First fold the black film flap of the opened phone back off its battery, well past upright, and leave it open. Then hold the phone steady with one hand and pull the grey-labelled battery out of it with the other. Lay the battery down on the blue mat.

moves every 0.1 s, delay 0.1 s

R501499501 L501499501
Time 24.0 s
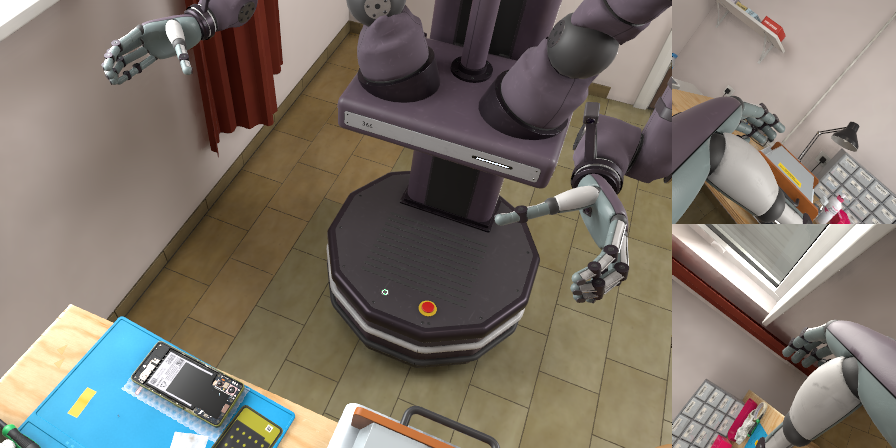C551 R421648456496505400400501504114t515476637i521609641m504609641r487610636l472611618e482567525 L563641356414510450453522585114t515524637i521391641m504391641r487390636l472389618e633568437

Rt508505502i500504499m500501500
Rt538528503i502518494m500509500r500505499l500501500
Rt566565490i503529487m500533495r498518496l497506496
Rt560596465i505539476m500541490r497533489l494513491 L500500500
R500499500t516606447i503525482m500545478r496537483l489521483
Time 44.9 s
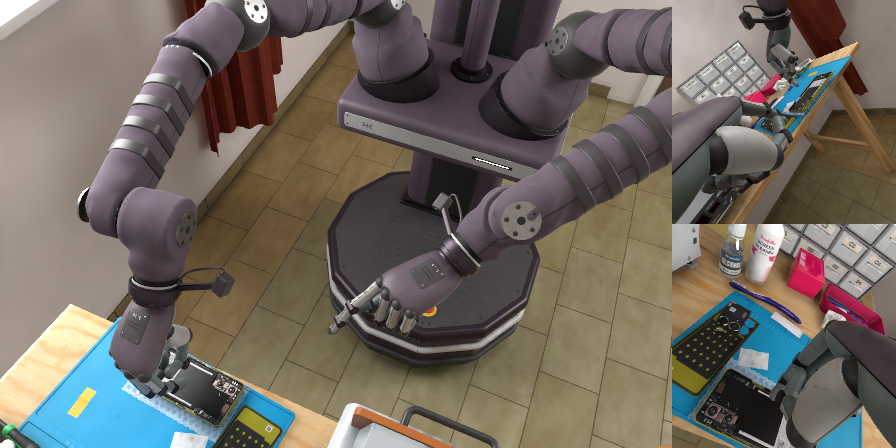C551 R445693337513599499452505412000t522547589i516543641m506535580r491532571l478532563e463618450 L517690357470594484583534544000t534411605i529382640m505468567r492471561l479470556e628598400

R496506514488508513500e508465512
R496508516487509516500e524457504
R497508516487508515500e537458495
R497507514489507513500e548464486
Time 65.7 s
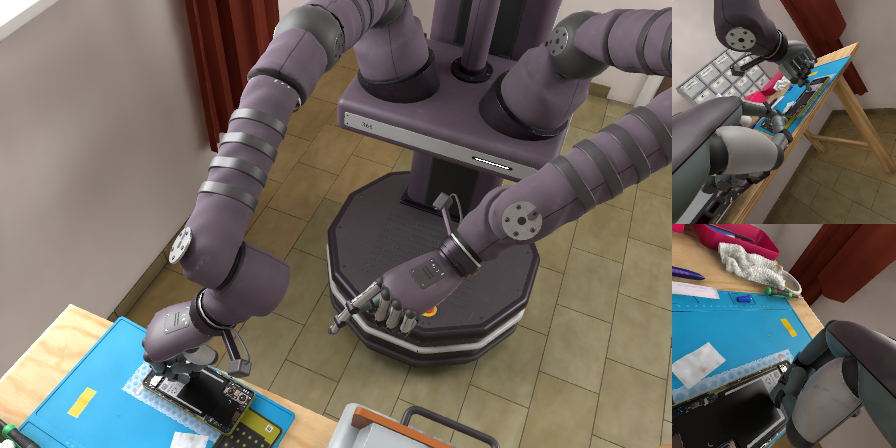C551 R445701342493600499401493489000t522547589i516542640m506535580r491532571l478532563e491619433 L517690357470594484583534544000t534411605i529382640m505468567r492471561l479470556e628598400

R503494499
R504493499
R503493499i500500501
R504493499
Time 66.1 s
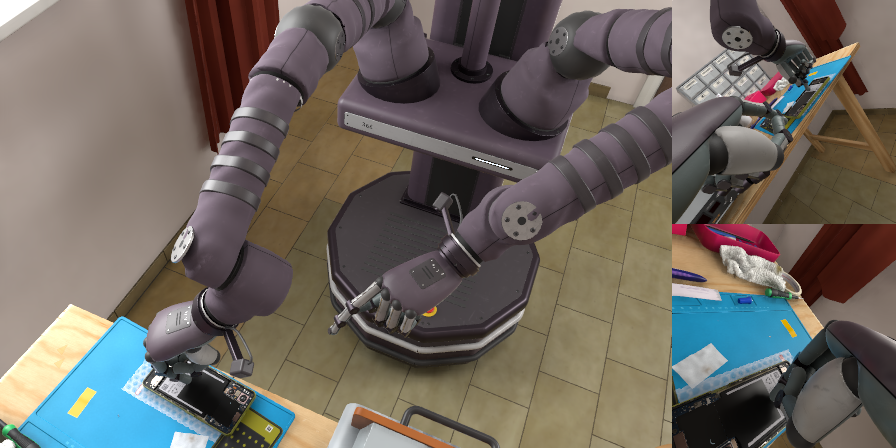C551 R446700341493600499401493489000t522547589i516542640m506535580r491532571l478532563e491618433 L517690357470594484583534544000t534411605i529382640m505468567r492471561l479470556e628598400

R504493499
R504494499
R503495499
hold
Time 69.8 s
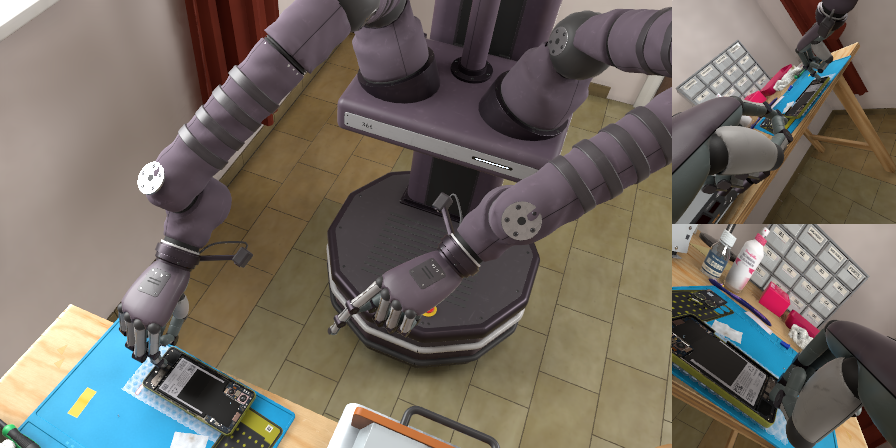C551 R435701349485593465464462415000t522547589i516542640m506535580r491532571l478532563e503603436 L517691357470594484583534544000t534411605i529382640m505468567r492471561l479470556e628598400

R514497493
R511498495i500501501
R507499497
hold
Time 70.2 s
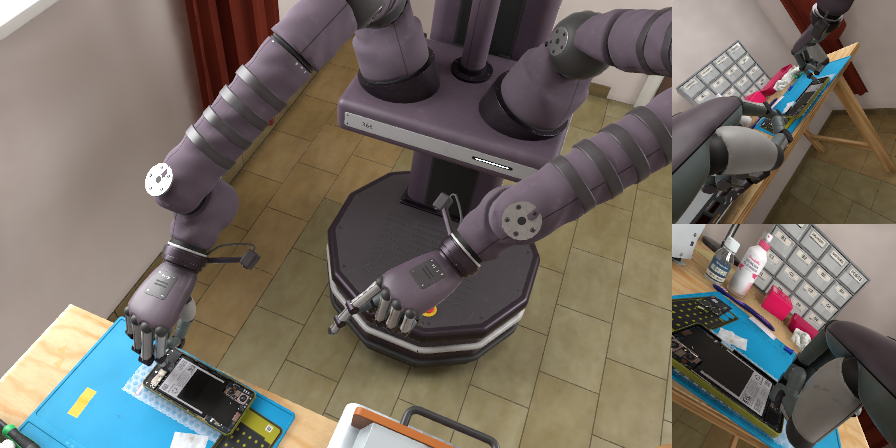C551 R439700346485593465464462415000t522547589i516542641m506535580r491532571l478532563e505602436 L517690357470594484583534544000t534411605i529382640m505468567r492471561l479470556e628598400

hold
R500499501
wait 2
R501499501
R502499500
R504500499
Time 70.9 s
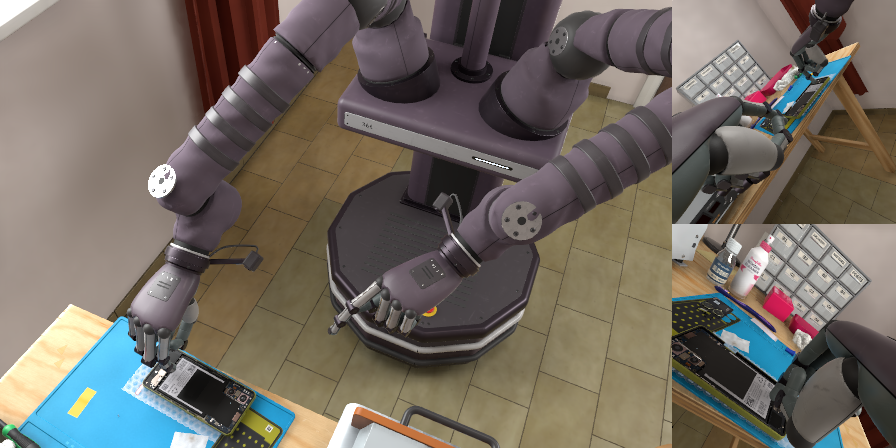C551 R439700346485593465464462415000t522547589i516543641m506535580r491532571l478532563e506602436 L517690357470594484583534544000t534411605i529382640m505468567r492471561l479470556e628598400

R505500497
R506500497
R506500496
R506500497
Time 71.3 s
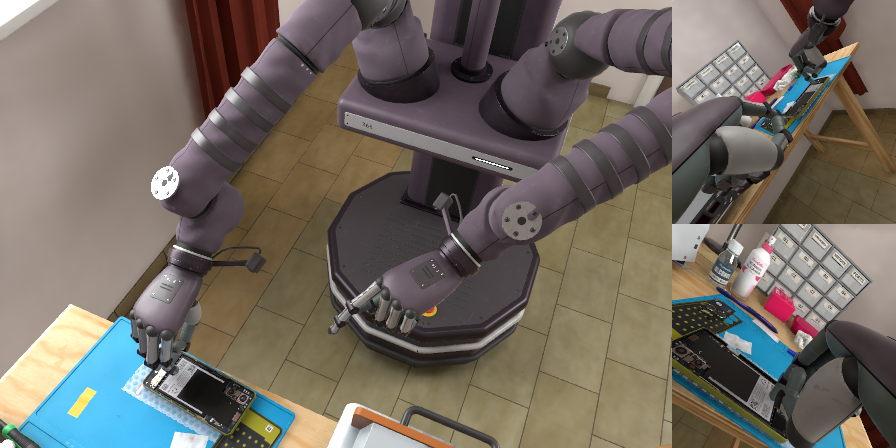C551 R441700345485593465464462415000t522547589i516543641m506535580r491532571l478532563e507602436 L517690357470594484583534544000t534411605i529382640m505468567r492471561l479470556e628598400

R506500496
R506500497
R506500497
R505500498
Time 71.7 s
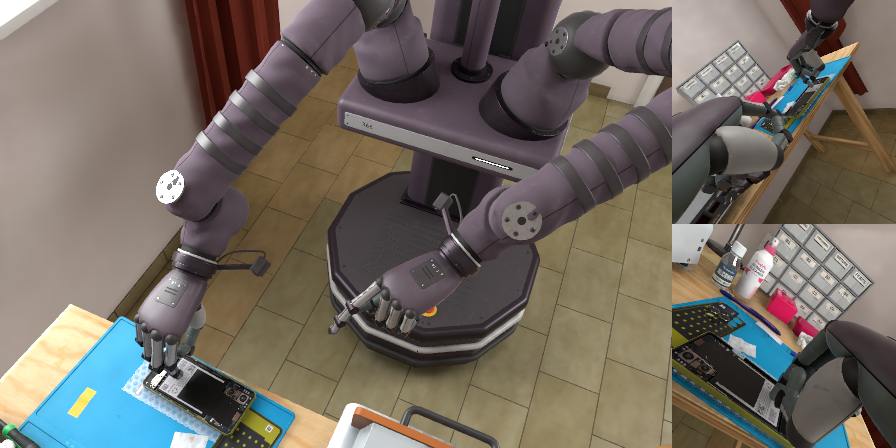C551 R442701344485593465464462415000t522547589i516543641m506535580r491532571l478532563e508603435 L517690357470594484583534544000t534411605i529382640m505468567r492471561l479470556e628598400

R503501499
R502502500
R501503500
R500503501
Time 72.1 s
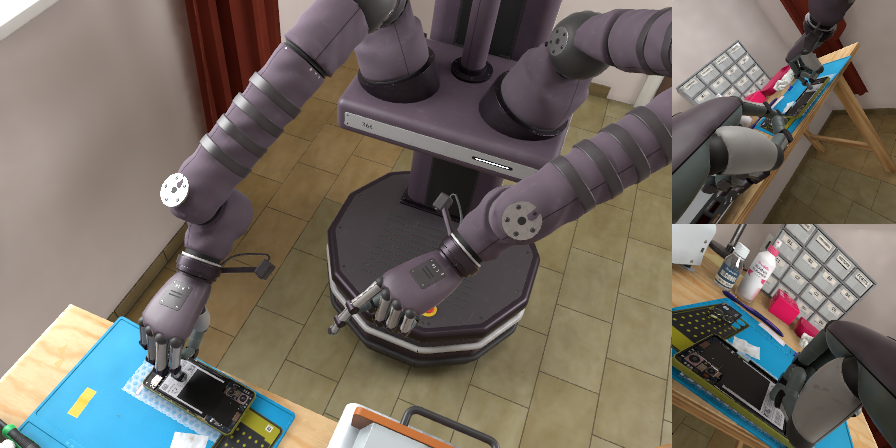C551 R444701343485593465464462415000t522547589i516543641m506535580r491532571l478532563e508603435 L517690357470594484583534544000t534411605i529382640m505468567r492471561l479470556e628598400

R500504501
R500499501
hold
hold
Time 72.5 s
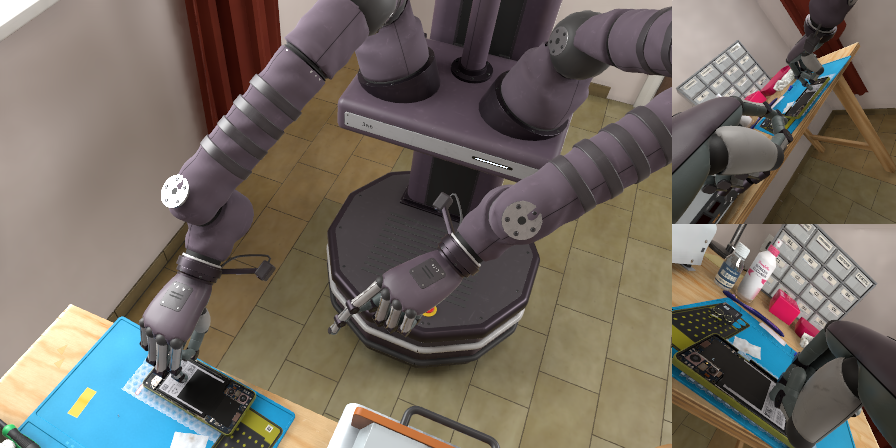C551 R444702343485593465464462415000t522547589i516543641m506535580r491532571l478532563e508604435 L517690357470594484583534544000t534411605i529382640m505468567r492471561l479470556e628598399

hold
Ri499500500
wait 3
R501499501
R502499500500500499500
R503499499
R504499499
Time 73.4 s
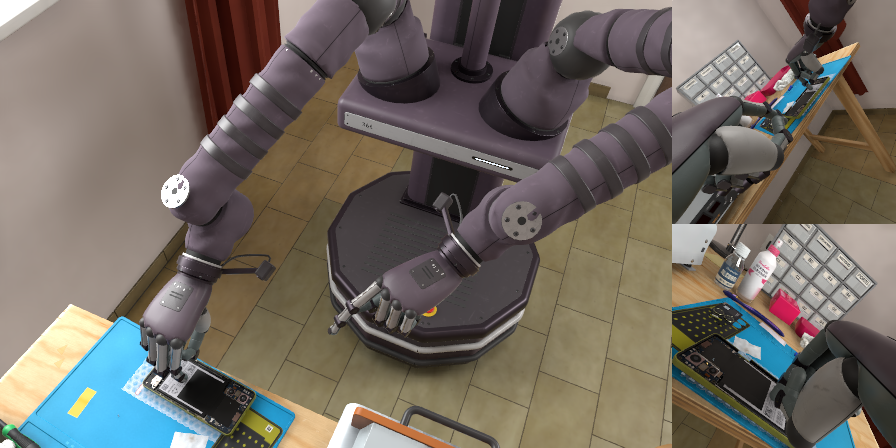C551 R444701343485593465463462415000t522547589i515543641m506535580r491532571l478532563e508603435 L517690357470594484583534544000t534411605i529382640m505468567r492471561l479470556e628598400

R504499499
R504498499
R504497498i500499499
R505495498
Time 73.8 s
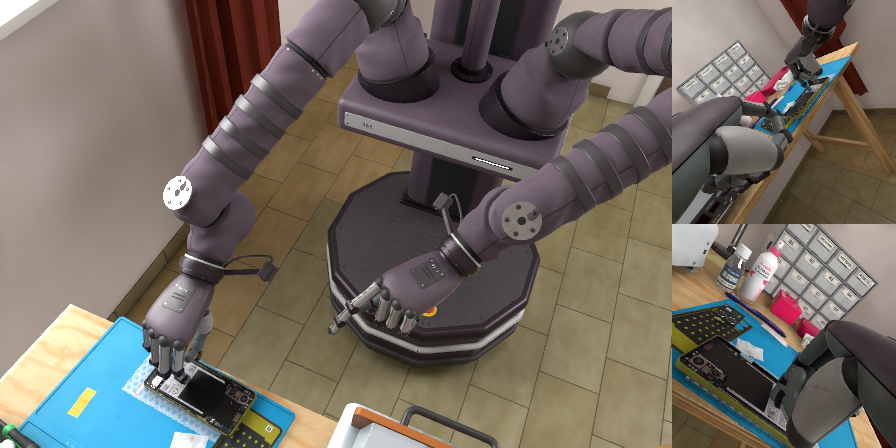C551 R445701342486593466463463415000t522547589i515543641m506535580r491532571l478532563e509603435 L517690357470594484583534544000t534411605i529382640m505468567r492471561l479470556e628598400

R505493498
R505492499
R505492499
R505493498i500501500
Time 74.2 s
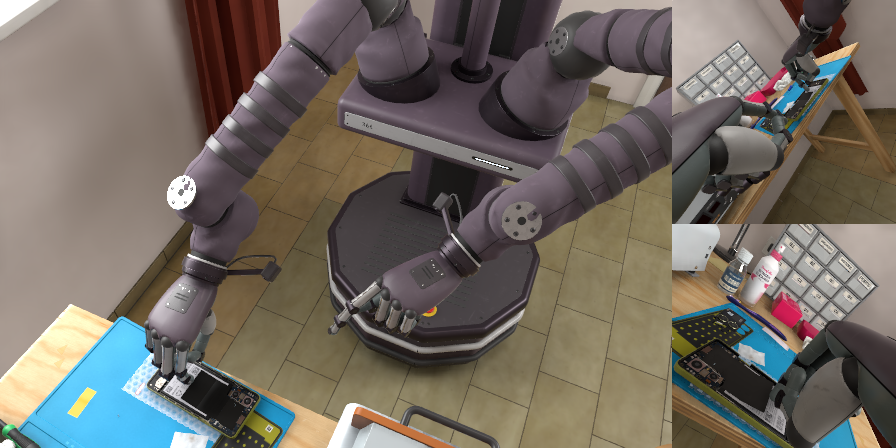C551 R447700341486593465463463415000t522547589i516542640m506535580r491532571l478532563e509602436 L517690357470594484583534544000t534411605i529382640m505468567r492471561l479470556e628598400

R506493498
R506494497i500501501
R506493498
R506494498
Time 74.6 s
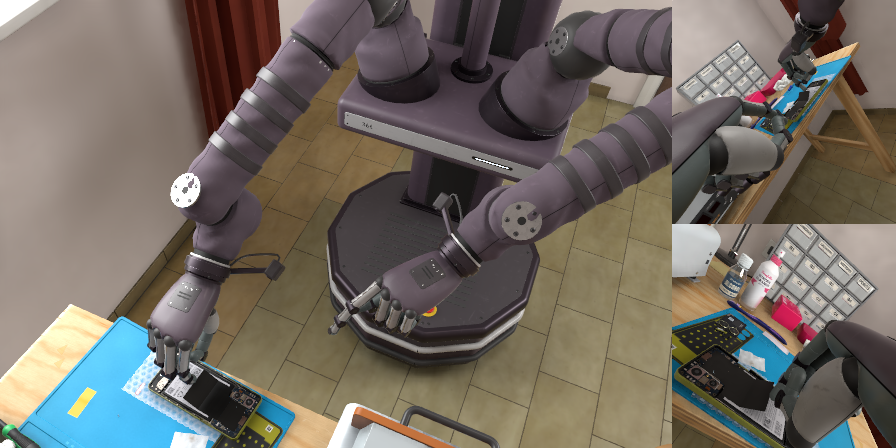C551 R448698340486593465463463415000t522547589i516543641m506535580r491532571l478532563e510601436 L517690357470594484583534544000t534411605i529382640m505468567r492471561l479470556e628598400

R506494498
R505495498
R503496499
hold
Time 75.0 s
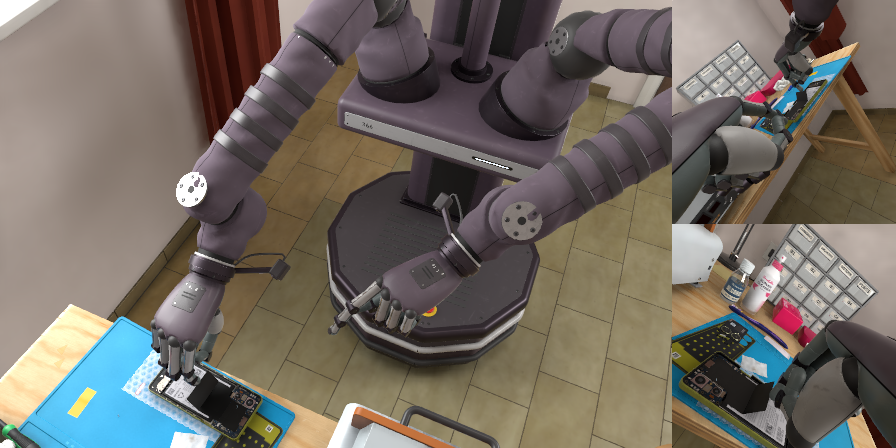C551 R450696339486593465463463415000t522547589i516543641m506535580r491532571l478532563e510600437 L517690357470594484583534544000t534411605i529382640m505468567r492471561l479470556e628598400

hold
Ri499499500
hold
hold
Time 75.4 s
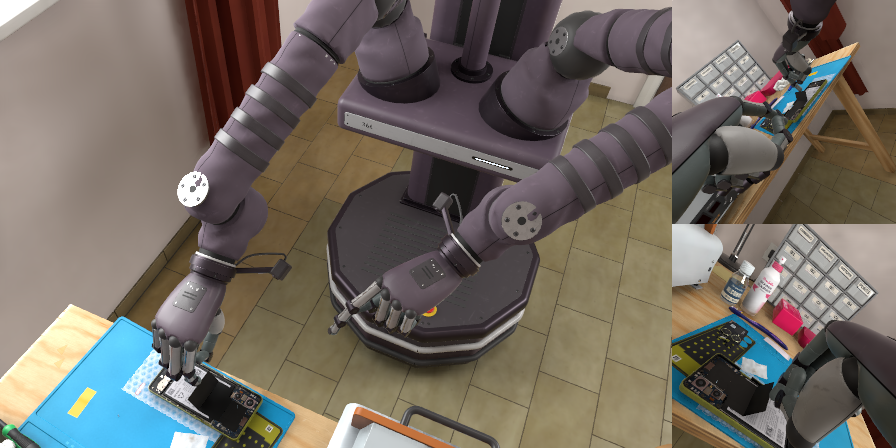C551 R450696339486593465463463415000t522547589i515543641m506535580r491532571l478532563e510599437 L517690357470594484583534544000t534411605i529382640m505468567r492471561l479470556e628598400

R501499500i500500499
R502498500
R504496499
R505494499
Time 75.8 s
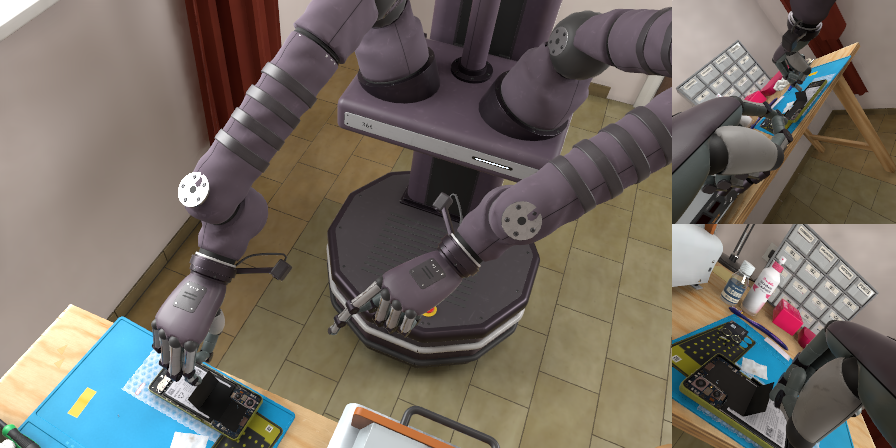C551 R450696339486593466463463415000t522547589i516542640m506535580r491532571l478532563e510599437 L517690357470594484583534544000t534411605i529382640m505468567r492471561l479470556e628598400

R506493498
R506492498
R506492498
R506491497
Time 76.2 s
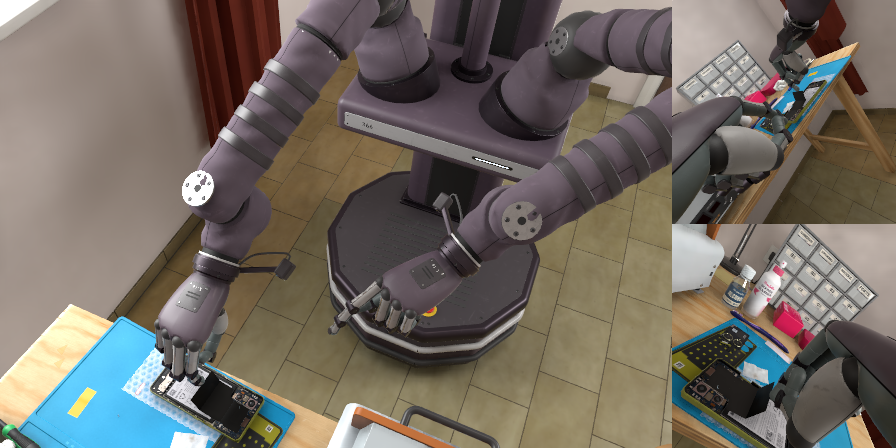C551 R452694338486593466463463415000t522547589i516542640m506535580r491532571l478532563e511598438 L517690357470594484583534544000t534411605i529382640m505468567r492471561l479470556e628598400

R508491496
R509491496
R511492495i499500501
R512492494
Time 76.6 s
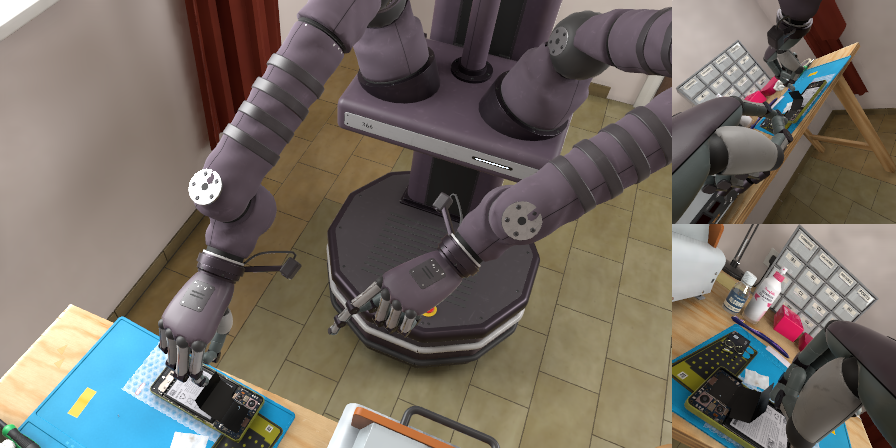C551 R455691337486593465463463415000t522547589i516542640m506535580r491532571l478532563e511596439 L517690357470594484583534544000t534411605i529382640m505468567r492471561l479470556e628598400

R514493493
R515495493
R516497493
R515498493
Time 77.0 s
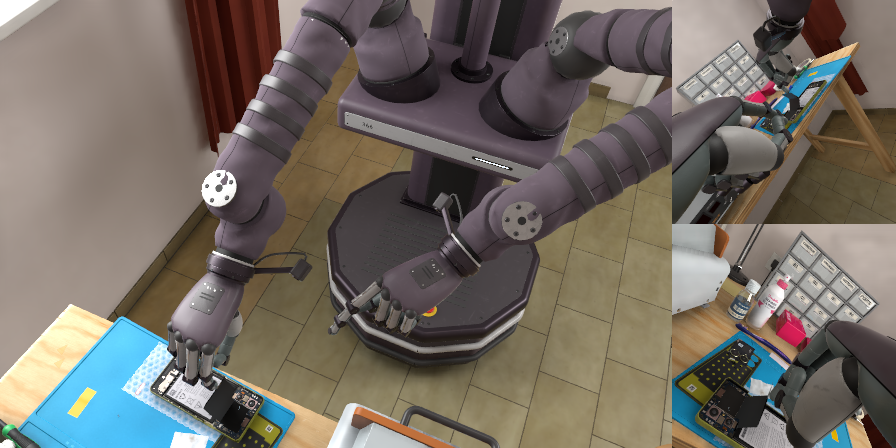C551 R459689334486593466463463415000t522547589i515543641m506535580r491532571l478532563e511595440 L517690357470594484583534544000t534411605i529382640m505468567r492471561l479470556e628598400

R516500493i500500499
R515501493
R515504493
R515505494
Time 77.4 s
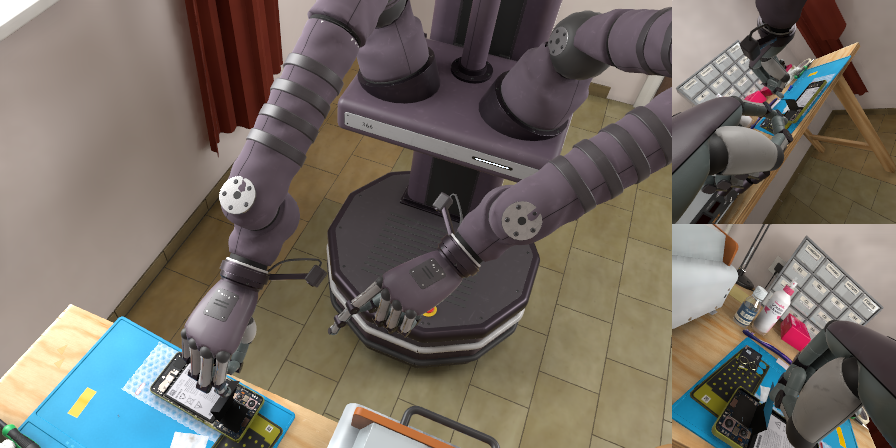C551 R464689331486593466463463415000t522547589i516542640m506535580r491532571l478532563e512596439 L517690357470594484583534544000t534411605i529382640m505468567r492471561l479470556e628598400

R514507494
R513508495
R510507495
R507506497
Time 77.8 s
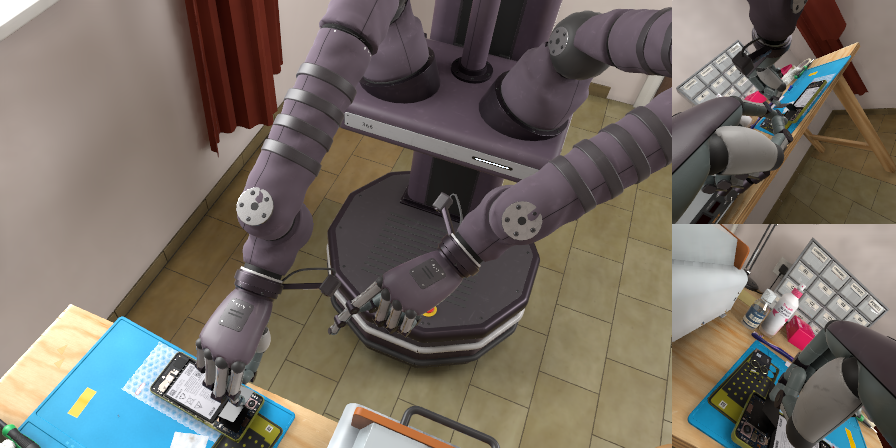C551 R468692329486593466463463415000t522547589i516542640m506535580r491532571l478532563e516598437 L517690357470594484583534544000t534411605i529382640m505468567r492471561l479470556e628598400

R504503499
hold
hold
hold
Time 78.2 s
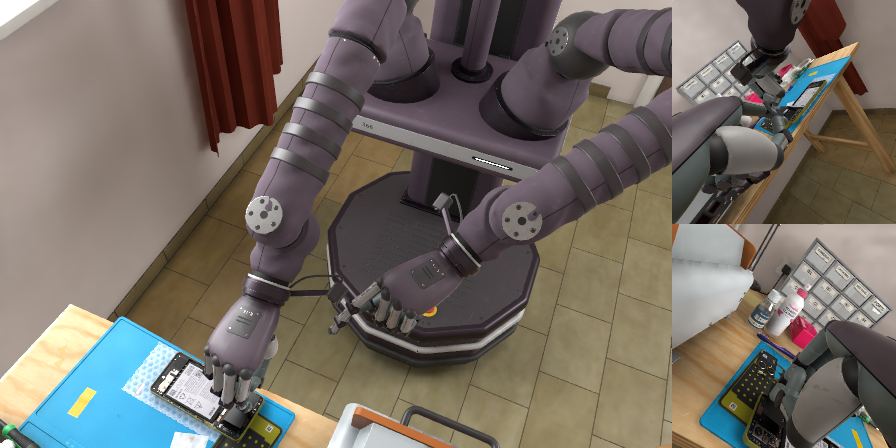C551 R470693328486593465463463415000t522547589i516542640m506535580r491532571l478532563e517599437 L517690357470594484583534544000t534411605i529382640m505468567r492471561l479470556e628598400

R498499503
R495499504
R488498507e494499501
R482497511500501500500e492498502
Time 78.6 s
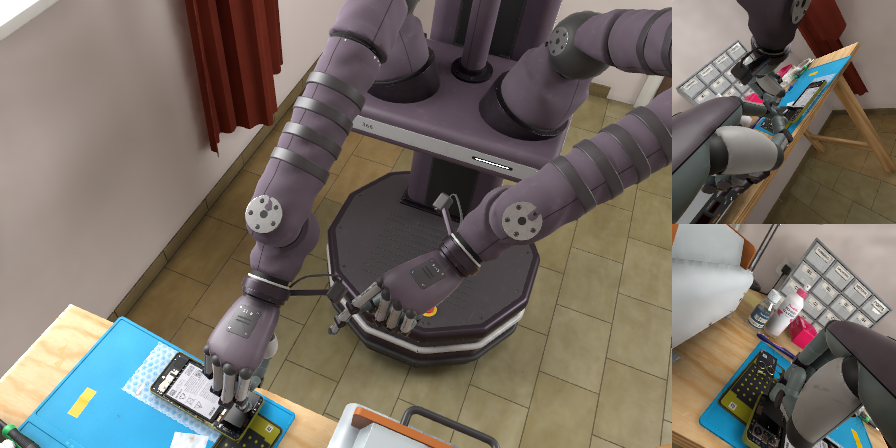C551 R469693329486593466463463415000t522547589i516542640m506535580r491532571l478532563e517599437 L517690357470594484583534544000t534411605i529382640m505468567r492471561l479470556e628598400

R471498516500503500500e492499501
R463500520500505500500e493501500
R456505524500506500500e493504498
R452509526500506500500e492508496
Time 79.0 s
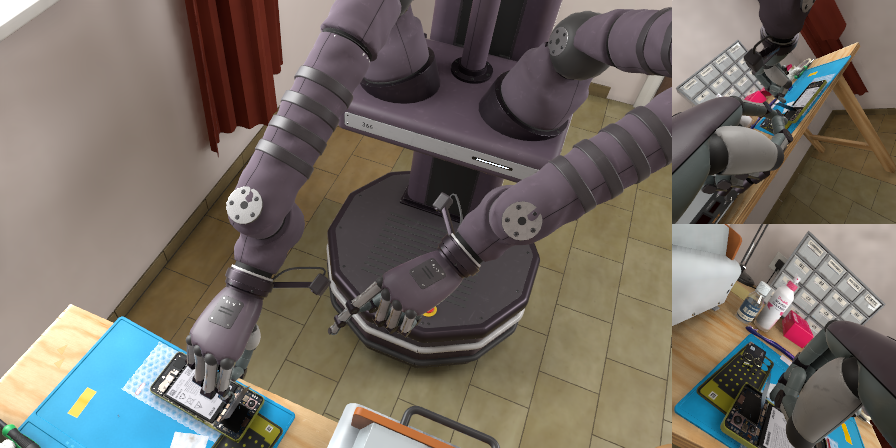C551 R460693333485593466461463416000t522547589i516542640m506535580r491532571l478532563e515599437 L517690357470594484583534544000t534411605i529382640m505468567r492471561l479470556e628598400

R452511527500505500500e491511494
R455513526e489512493
R463514522500502500500e489513493
R470514518e489513494
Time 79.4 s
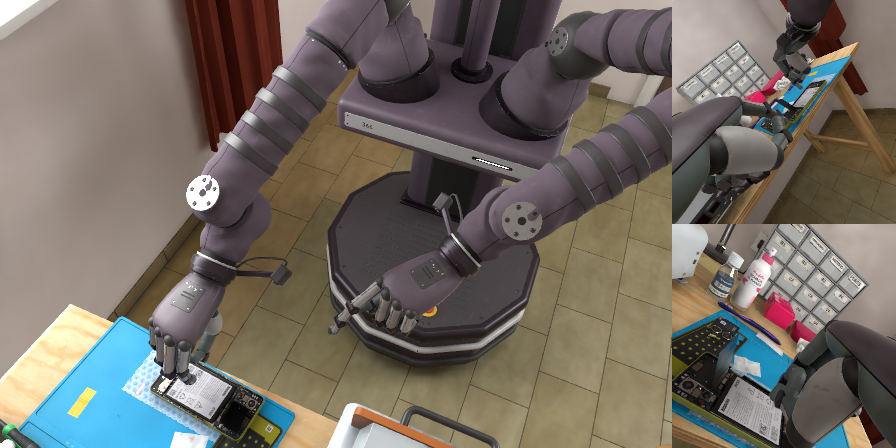C551 R445697341483593467456463418000t522547589i516542640m506535580r491532571l478532563e512602435 L517690357470594484583534544000t534411605i529382640m505468567r492471561l479470556e628598399

R478512513e492511495
R484509510e493509496
R488505508e494506497
R490503507e494505498
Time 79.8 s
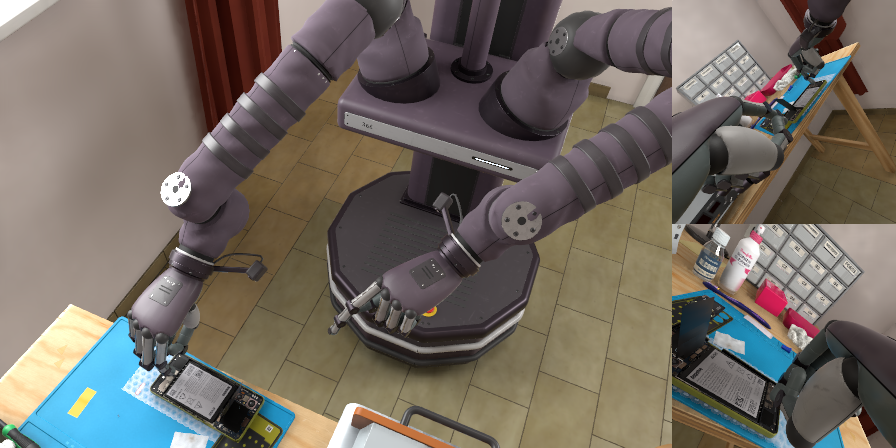C551 R438700345483593467456463418000t522547589i516542640m506535580r491532571l478532563e510605434 L517690357470594484583534544000t534411605i529382640m505468567r492471561l479470556e629598399

R490502508e494503499
R488501508e493503500
R487499509e492501501
R488499508e491501501
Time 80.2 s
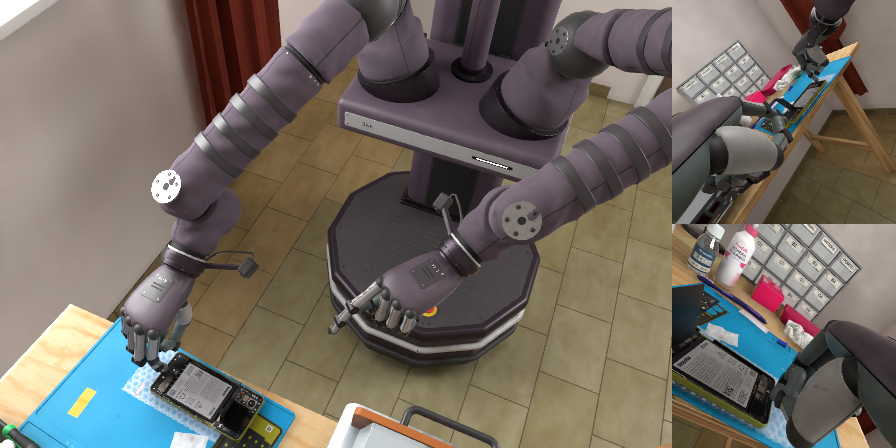C551 R435701347483593467456463418000t522547589i516542640m506535580r491532571l478532563e508606434 L517690357470594484583534544000t534411605i529382640m505468567r492471561l479470556e628598399

R491495506e490497503
R495491503501500499500e490494505
R501488498504500496500e490493506
R506487493506499493500e496497502
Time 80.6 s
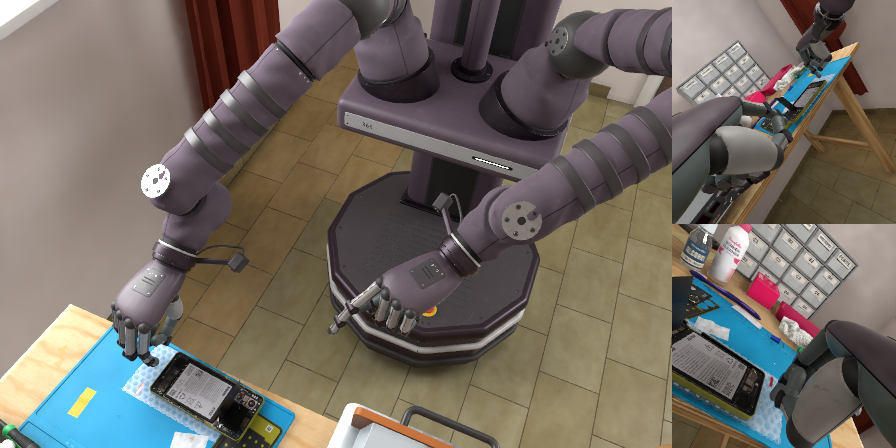C551 R432700349483593468455464418000t522547589i516542640m506535580r491532571l478532563e505604435 L517690357470594484583534544000t534411605i529382640m505468567r492471561l479470556e628598400

R510487488509499491500e503505497
R511487484510499490500e511515490
R513488482512500489500e517526484
R514488480514500487500e515536481
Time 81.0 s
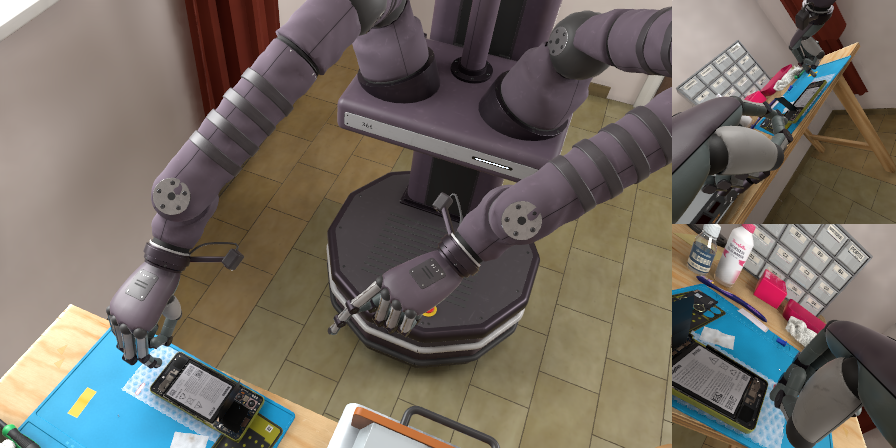C551 R435697345494597476454476414000t522547589i516542640m506535580r491532571l478532563e507606434 L517691357470594484583534544000t534411605i529382640m505468567r492471561l479470556e628598400

R517490479516500485500
R517491480516500486500
R515493483514500487500
R511494489510500490500
